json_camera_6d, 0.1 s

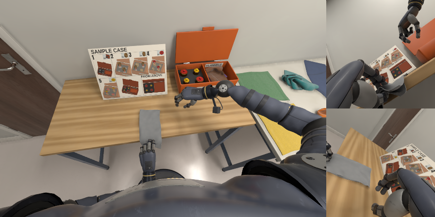R 98 -18 673, -30 44 84, -93 -33 -15, 27, tips 15 26 124, 23 68 125, 6 68 126, -10 40 66, -22 39 59. L -61 183 675, -6 -55 84, 3 84 55, 8, tips 15 -33 124, 24 -55 126, 6 -56 125, -10 -40 66, -21 -39 59. Base. Head -8 58. Camera 1526, 0 -53 -85
{"right": {"position": [0.098, -0.018, 0.673], "rotation": [-0.214, 0.831, -0.513, -0.930, -0.333, -0.153], "gripper": 0.027, "thumb": [0.015, 0.026, 0.124], "index": [0.023, 0.068, 0.125], "middle": [0.006, 0.068, 0.126], "ring": [-0.010, 0.040, 0.066], "little": [-0.022, 0.039, 0.059]}, "left": {"position": [-0.061, 0.183, 0.675], "rotation": [0.998, -0.056, 0.038, 0.026, 0.836, 0.548], "gripper": 0.008, "thumb": [0.015, -0.033, 0.124], "index": [0.024, -0.055, 0.126], "middle": [0.006, -0.056, 0.125], "ring": [-0.010, -0.040, 0.066], "little": [-0.021, -0.039, 0.059]}, "base": [0.000, 0.000, 0.000], "head": [-0.139, 1.013]}

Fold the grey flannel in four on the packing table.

{"right": {"position": [0.098, -0.018, 0.673], "rotation": [-0.214, 0.831, -0.513, -0.930, -0.333, -0.153], "gripper": 0.027, "thumb": [0.015, 0.026, 0.125], "index": [0.024, 0.068, 0.125], "middle": [0.006, 0.068, 0.126], "ring": [-0.010, 0.041, 0.066], "little": [-0.021, 0.039, 0.059]}, "left": {"position": [-0.060, 0.186, 0.675], "rotation": [0.998, -0.056, 0.037, 0.027, 0.836, 0.548], "gripper": 0.000, "thumb": [0.015, -0.038, 0.124], "index": [0.024, -0.049, 0.125], "middle": [0.006, -0.051, 0.125], "ring": [-0.010, -0.040, 0.066], "little": [-0.021, -0.039, 0.060]}, "base": [0.000, 0.000, 0.000], "head": [-0.139, 1.012]}
